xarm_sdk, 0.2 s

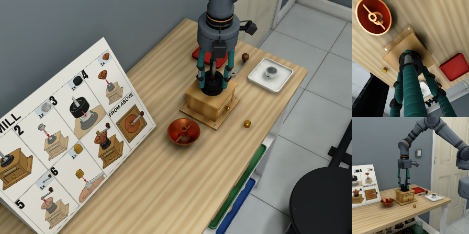R 543 236 120, 0 0 -100, 100 6 0, 57. Camera 220 864 864, 35 -49 -80, -82 -58 -1
arm.set_servo_cartesian([543.1, 235.5, 120.2, 179.9, -0.1, 93.6])
arm.set_gripper_position(380)

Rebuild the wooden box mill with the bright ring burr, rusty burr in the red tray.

arm.set_servo_cartesian([543.0, 235.7, 122.0, 180.4, 0.1, 122.6])
arm.set_gripper_position(321)
